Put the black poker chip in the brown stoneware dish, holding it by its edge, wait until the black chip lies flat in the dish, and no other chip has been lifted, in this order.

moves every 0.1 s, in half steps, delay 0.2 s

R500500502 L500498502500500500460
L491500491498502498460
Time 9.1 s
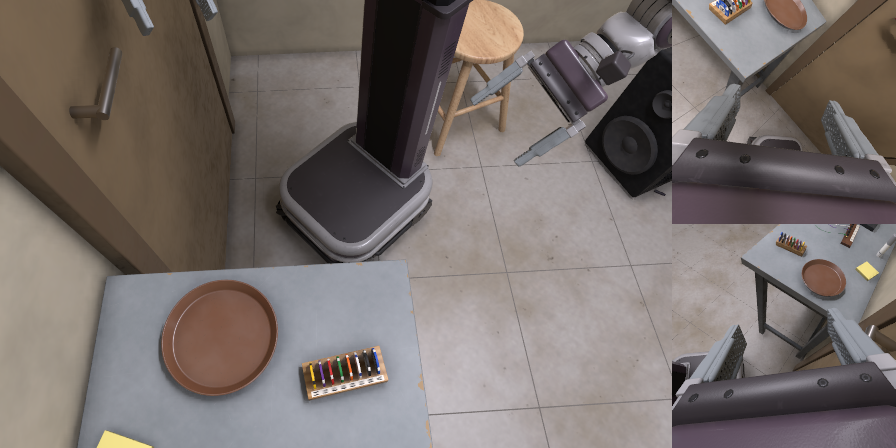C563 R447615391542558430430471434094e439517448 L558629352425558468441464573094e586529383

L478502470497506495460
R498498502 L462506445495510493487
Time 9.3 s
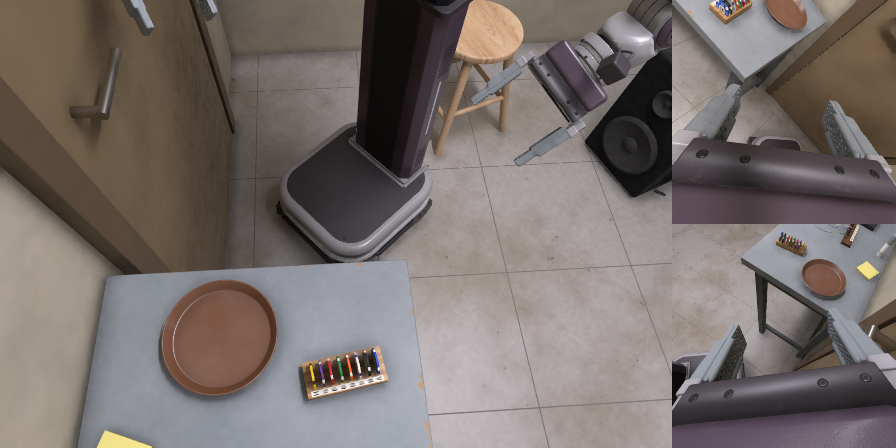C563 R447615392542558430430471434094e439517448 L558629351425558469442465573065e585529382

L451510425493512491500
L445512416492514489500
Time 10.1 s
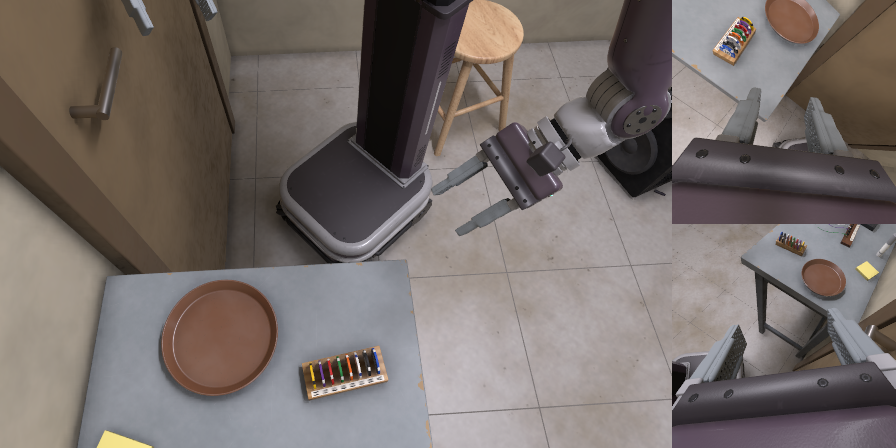C563 R447615391542558430430471434094e439517448 L537635319429566478454480586052e567534360

L447528414490514488500
L449532417490514488500
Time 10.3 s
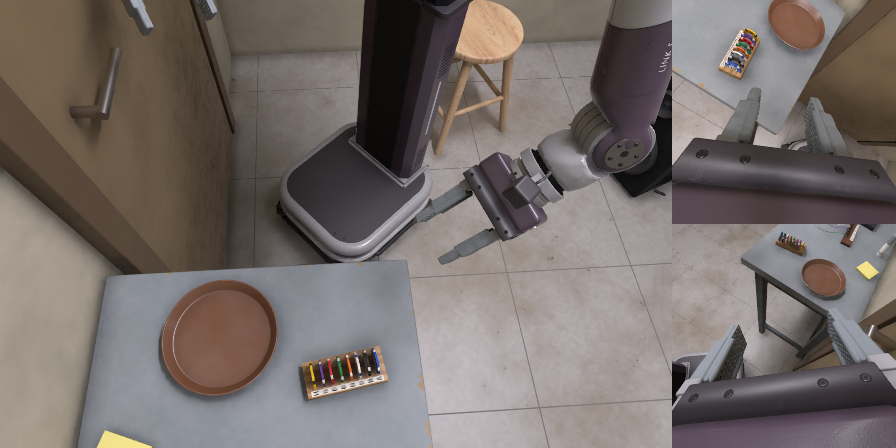C563 R447615391542558430430471434094e439517448 L531638310430568480458484590052e562538355

L448538419490514488500
L452546421490514488500
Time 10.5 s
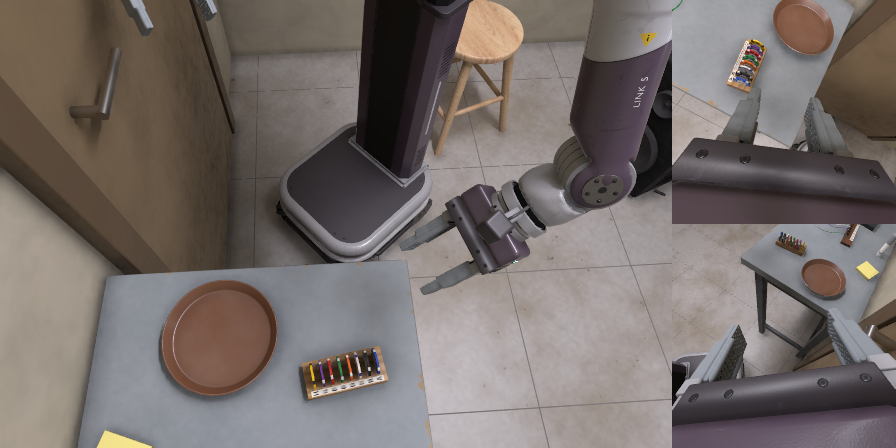C563 R447615391542558430430471434094e439517448 L524643299432571482464489593052e557543350

L453556426490514488500
L461560439490512488500
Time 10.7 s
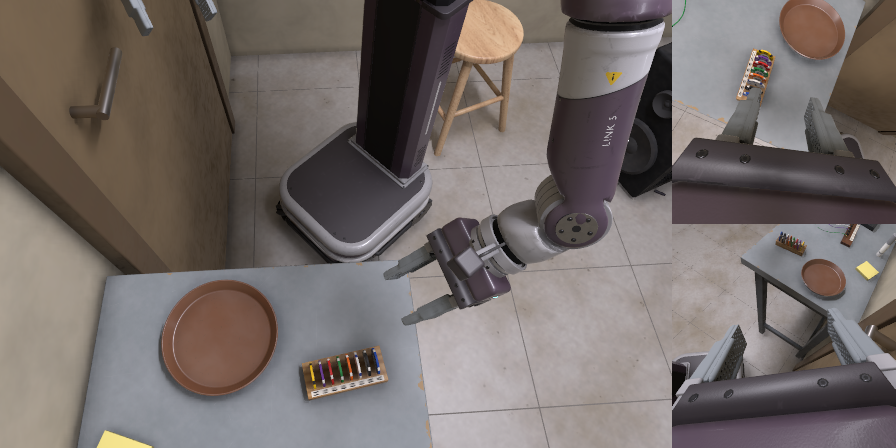C563 R447615391542558430430471434094e439517448 L519648291434573484469493595052e553549345

L472562457489510490500
L486556473493506493500
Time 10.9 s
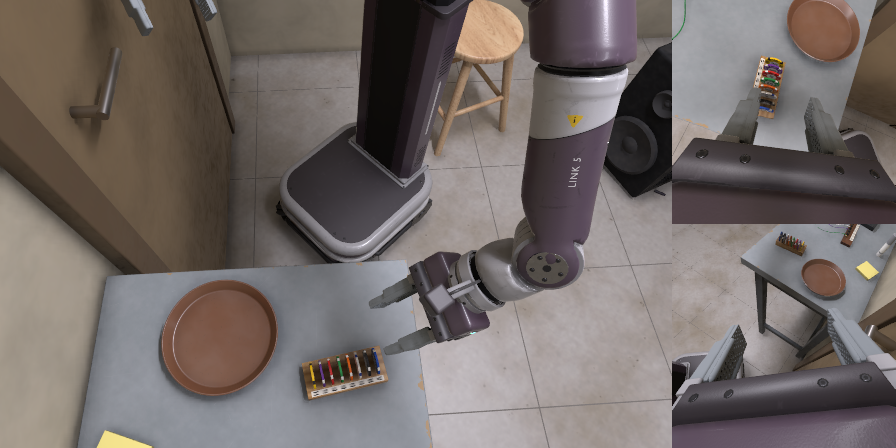C563 R447615391542558430430471434094e439517448 L515655285436575485474497596052e550558341

L494546487495502495500
L499526496
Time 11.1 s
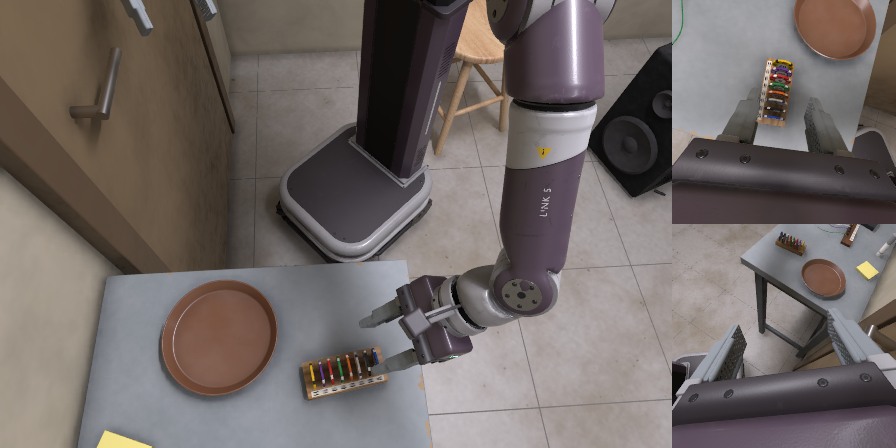C563 R447615391542558430430471434094e439517448 L514661283437577486476499597052e548565340

L500510502
hold
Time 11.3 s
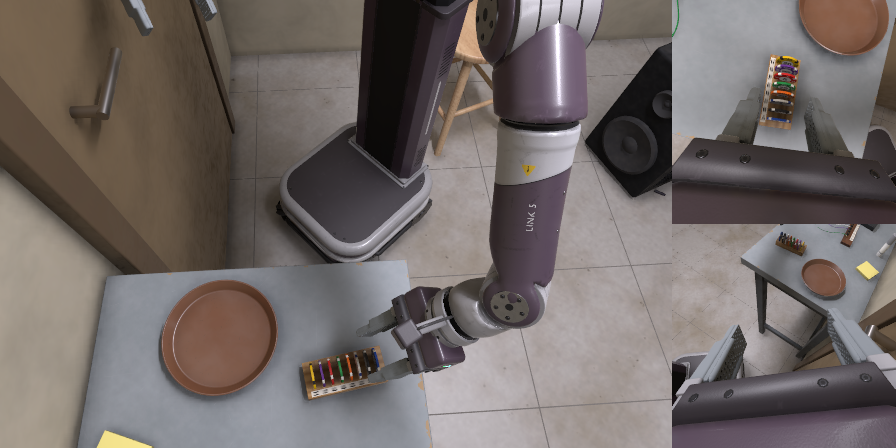C563 R447615391542558430430471434094e439517448 L513663282438577485476500597052e548568340

hold
L502498502500500500500
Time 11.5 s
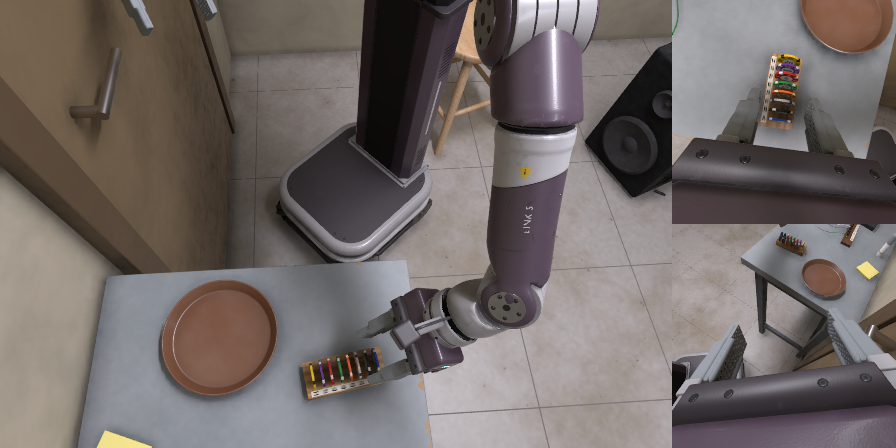C563 R447615391542558430430471434094e439517448 L513663282438577484476500597052e548569340

hold
L498504502
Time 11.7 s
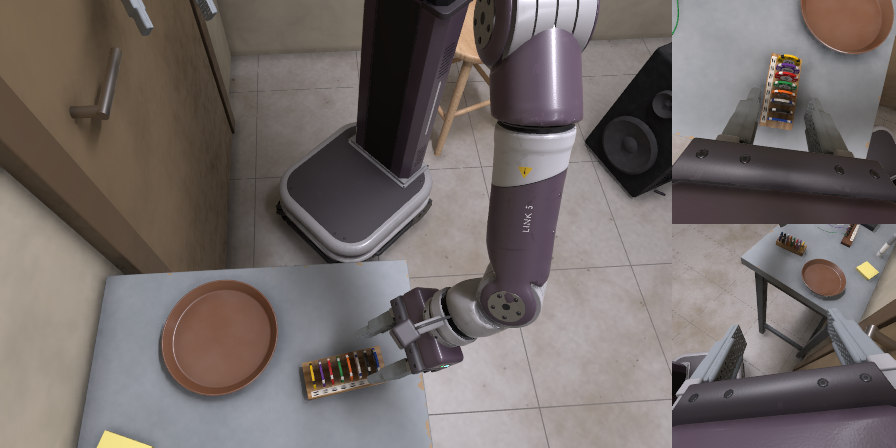C563 R447615391542558430430471434094e439517448 L514663282438577484476500597052e548569340

L491520505500502500500
L487536506
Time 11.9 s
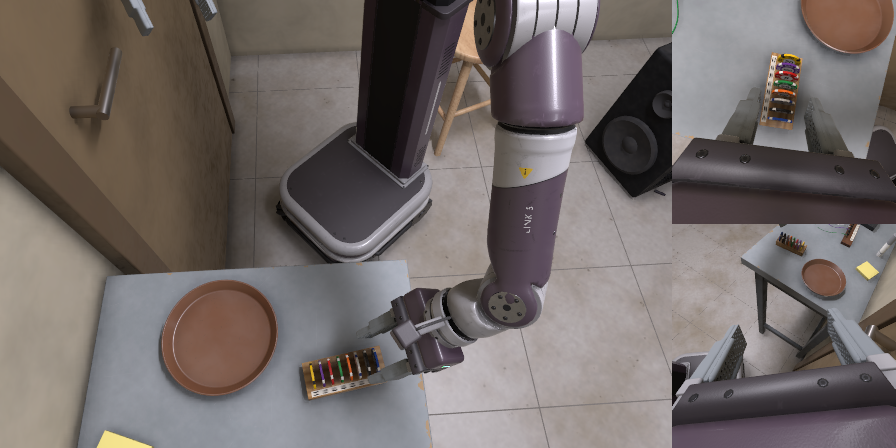C563 R447615391542558430430471434094e439517448 L513664282438577485476500597052e548569340

L489546504
L496546501
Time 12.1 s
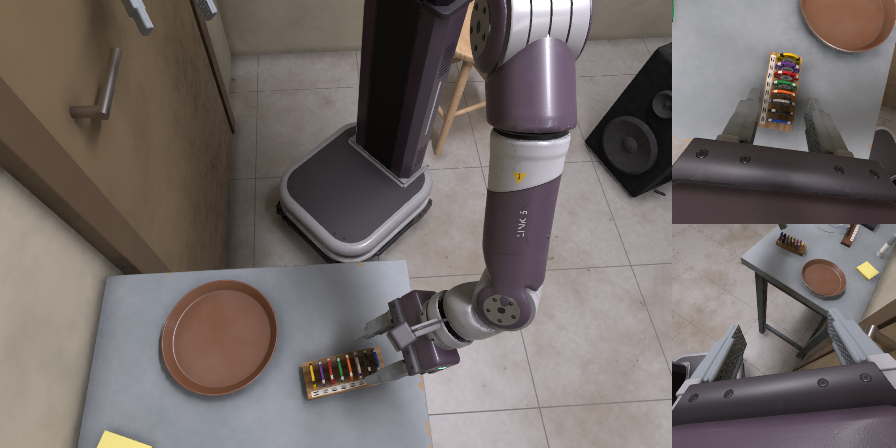C563 R447615391542558430430471434094e439517448 L512667283438577486477500597052e547573340

L500540502
L500530502
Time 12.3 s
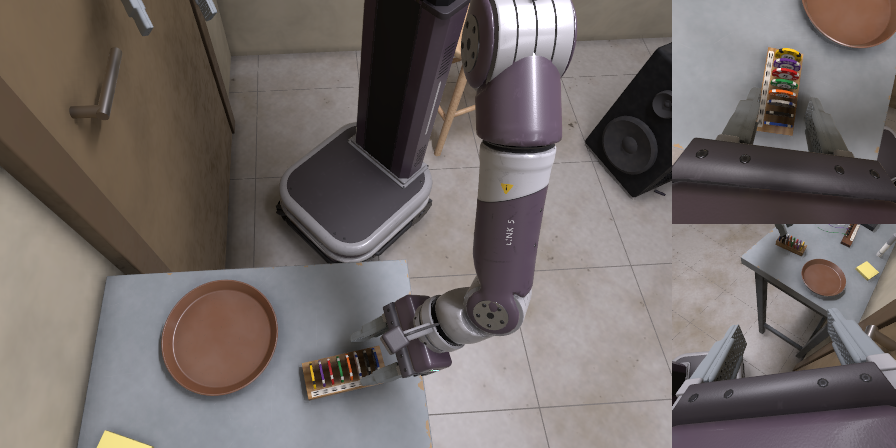C563 R447615391542558430430471434094e439517448 L511674283438577486477499597052e546579340

L500518502
L502510502
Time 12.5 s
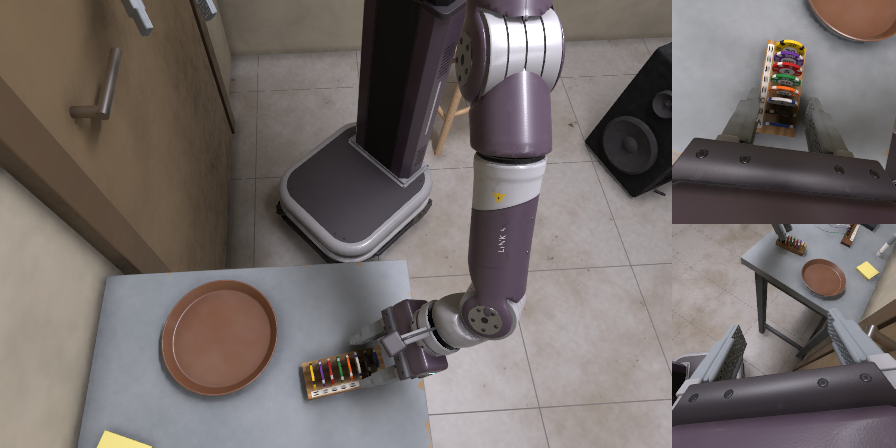C563 R447615391542558430430471434094e439517448 L511676283438577486477499597052e546583341

L502504500
hold
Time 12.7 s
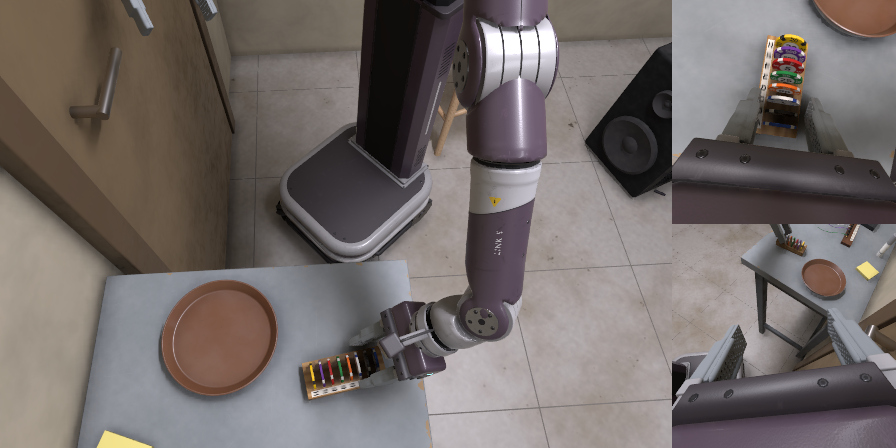C563 R447615391542558430430471434094e439517448 L511678283438577485477500597052e546585341

hold
hold
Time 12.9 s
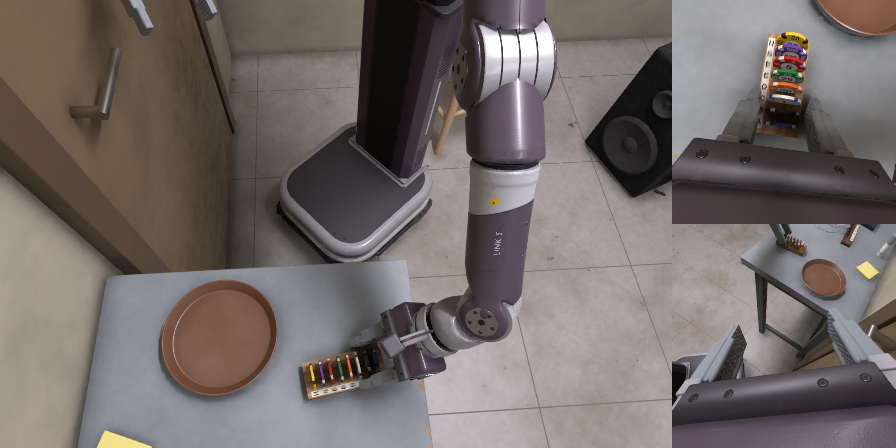C563 R447615391542558430430471434094e439517448 L511678283438577485477500597052e546586341

hold
L499496504
L499494506
hold
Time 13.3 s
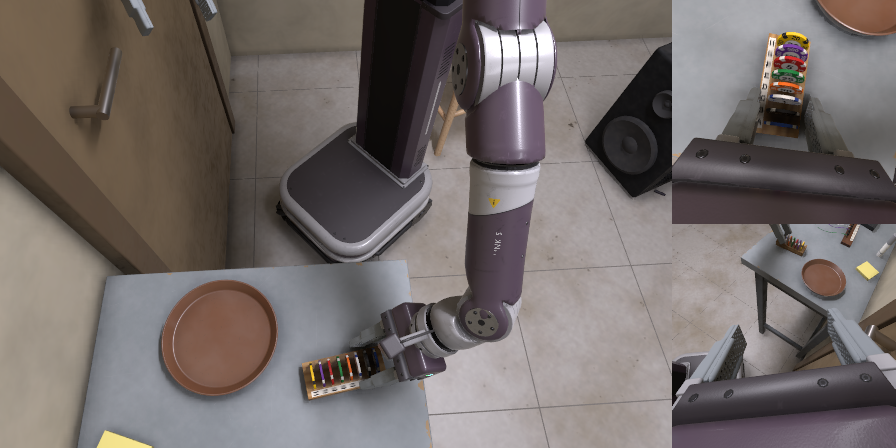C563 R447615391542558430430471434094e439517448 L511678283438577485477500597052e546585341

hold
L502498502500502502484
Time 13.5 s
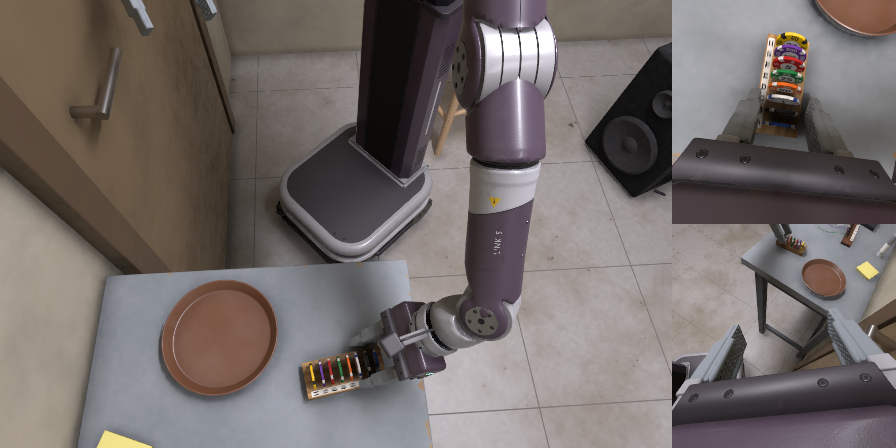C563 R447615391542558430430471434094e439517448 L511678283438577485477500597052e546585341

hold
L500496502500500500500
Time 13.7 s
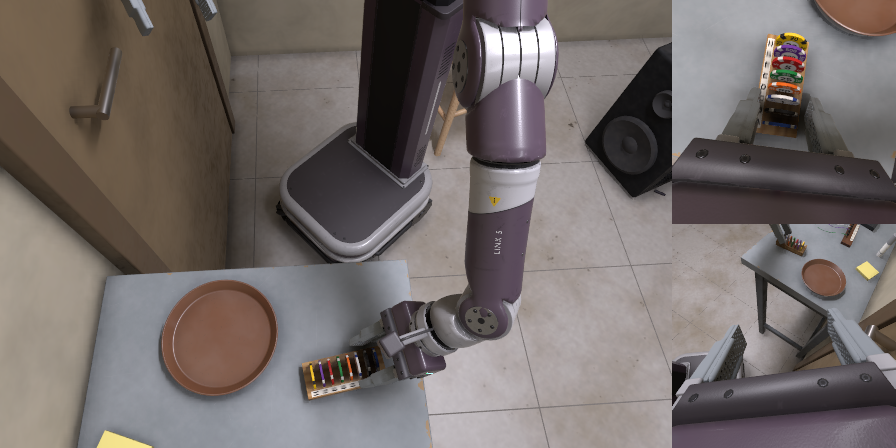C563 R447615391542558430430471434094e439517448 L511678283437576485477500597040e546585341

L499496504
hold
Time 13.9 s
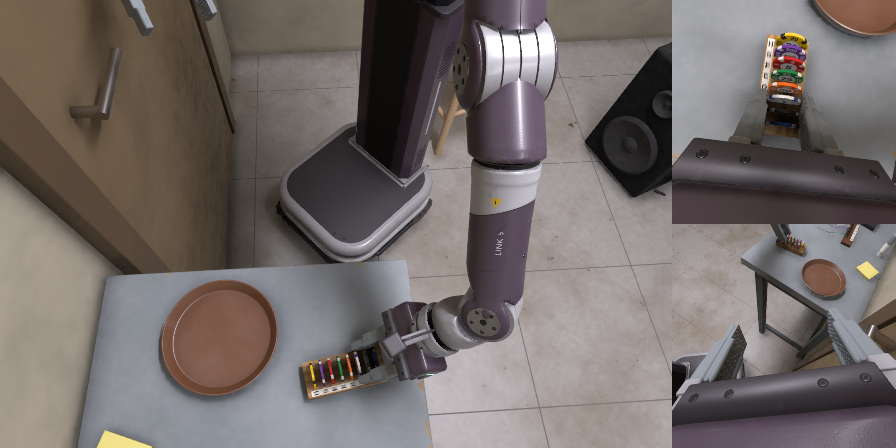C563 R447615391542558430430471434094e439517448 L511678283437576486477500597038e546585341

L500498502500500500496
hold
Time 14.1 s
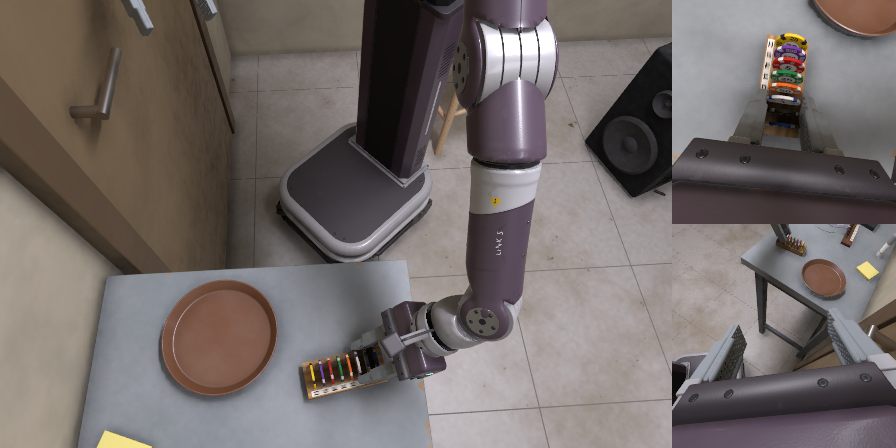C563 R447615391542558430430471434094e439517448 L511678283437576486477500597039e546585341

hold
L501494504
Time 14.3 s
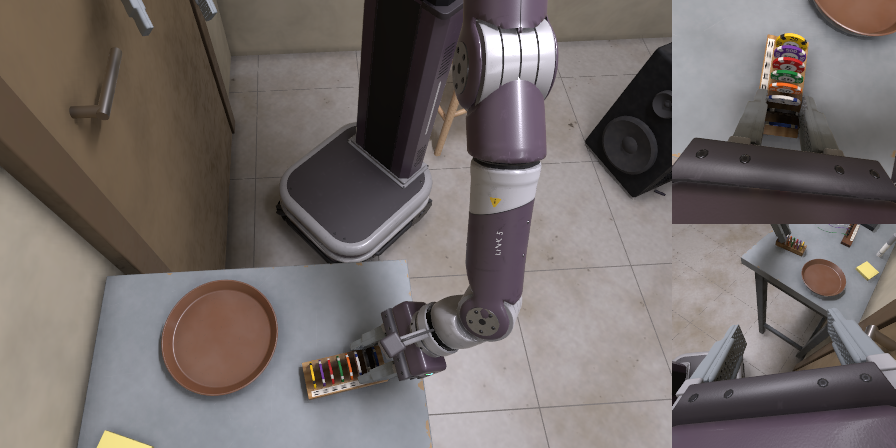C563 R447615391542558430430471434094e439517448 L511678283437577486477500597038e546585341

L501484504
L500470502
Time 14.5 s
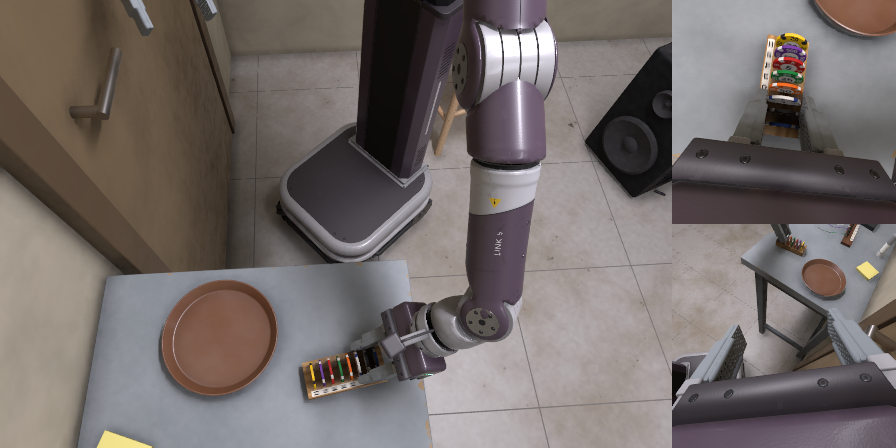C563 R447615391542558430430471434094e439517448 L511678283437576486477500597038e546585341

L500446502
L493430505
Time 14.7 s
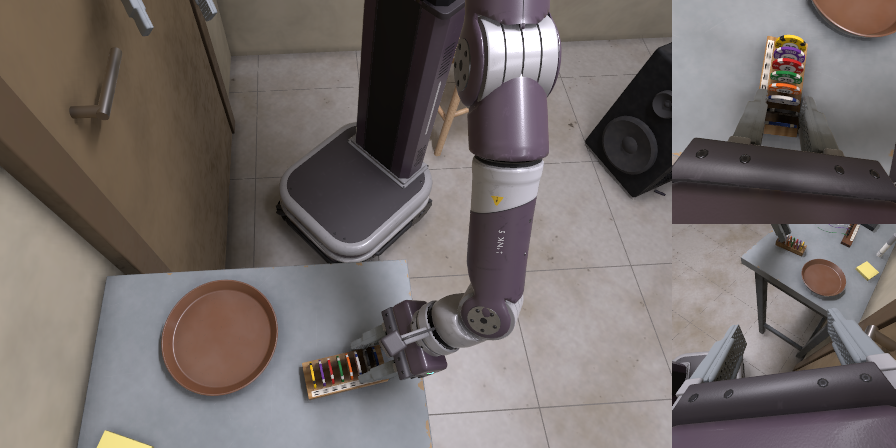C563 R447615391542558430430471434094e439517448 L512675283437576485477500597038e546582341

L468434509499498504500
L437452512499496508500
